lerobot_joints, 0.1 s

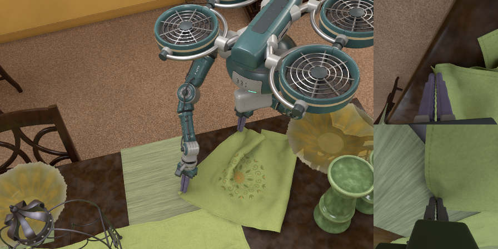R joints 57 10 -94 45 50 -44 -125, 475 -118 17, 41 -1 -91, 2 100 0, 3. L joints -5 -2 -88 94 -21 -94 77, 72 -66 15, 27 -3 -96, 16 99 2, 3. Torso joints 613. Camera 976 459 1510, -43 -41 -80, -56 82 -12
{"right_j1.pos": 57.1, "right_j2.pos": 10.5, "right_j3.pos": -94.4, "right_j4.pos": 44.5, "right_j5.pos": 49.6, "right_j6.pos": -43.9, "right_j7.pos": -124.7, "right_grip.pos": 3, "left_j1.pos": -5.0, "left_j2.pos": -2.3, "left_j3.pos": -87.6, "left_j4.pos": 94.4, "left_j5.pos": -20.8, "left_j6.pos": -93.8, "left_j7.pos": 76.6, "left_grip.pos": 3, "t1.pos": 612.7}

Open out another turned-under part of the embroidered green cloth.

{"right_j1.pos": 57.0, "right_j2.pos": 10.5, "right_j3.pos": -94.6, "right_j4.pos": 44.8, "right_j5.pos": 49.2, "right_j6.pos": -44.1, "right_j7.pos": -124.2, "right_grip.pos": 5, "left_j1.pos": -5.1, "left_j2.pos": -2.1, "left_j3.pos": -87.6, "left_j4.pos": 94.4, "left_j5.pos": -20.8, "left_j6.pos": -93.8, "left_j7.pos": 76.6, "left_grip.pos": 0, "t1.pos": 612.4}
